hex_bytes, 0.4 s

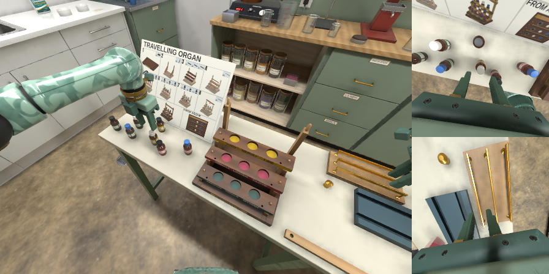R 544 435 209, -1 100 1, 49 0 87, 26. L -204 409 403, 0 100 0, 88 0 -48, 42. Base. Head 0 50. Camera 518, 0 77 64, 100 0 0

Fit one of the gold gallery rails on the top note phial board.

80A7FF8A180D7D981BC3C8008008008008008009E0800800800800800
